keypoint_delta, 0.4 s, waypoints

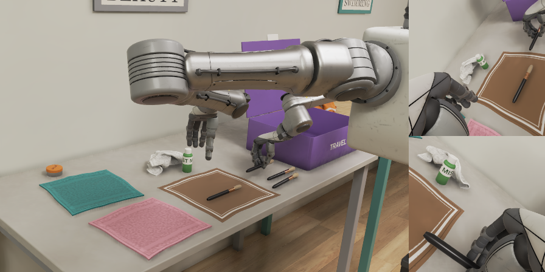R 250 613 1592, -5 100 5, -75 -7 66, 10, tips 17 39 134, 25 65 135, 6 66 136, -12 65 132. L 30 434 1217, 2 100 -5, 28 -5 -96, 104, tips 9 10 133, 25 -112 135, 7 -113 135, -11 -113 131. Base. Camera 667, 2 31 95, 100 -7 0

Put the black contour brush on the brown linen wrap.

R448492378458495538476489525t500507498i499496499m500499499r500499500 L499500499 B500500500
